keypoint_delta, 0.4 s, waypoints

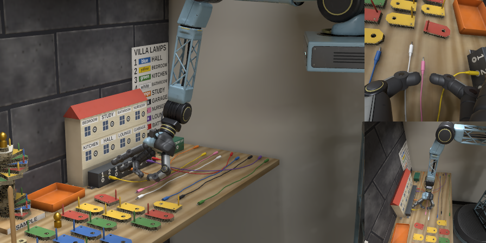R -133 666 1930, -42 76 -50, -84 -11 53, 16, tips 0 -21 158, 30 125 157, 0 18 160, -30 124 158. Base. Camera 709, 0 23 97, 100 0 0

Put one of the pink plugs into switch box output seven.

R489532481502501499495500505t500501500i500501500m500501500r500501499 B500500500
